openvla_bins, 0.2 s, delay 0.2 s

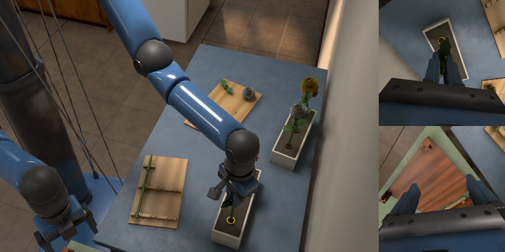R -274 269 885, 6 70 71, 80 -46 39, 94. L 119 191 988, 2 65 76, -58 -61 54, 14. Base. Camera 1048, 0 -66 -75

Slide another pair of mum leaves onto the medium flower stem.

128 128 128 128 128 128 255 128 129 128 128 128 128 35 128 128 128
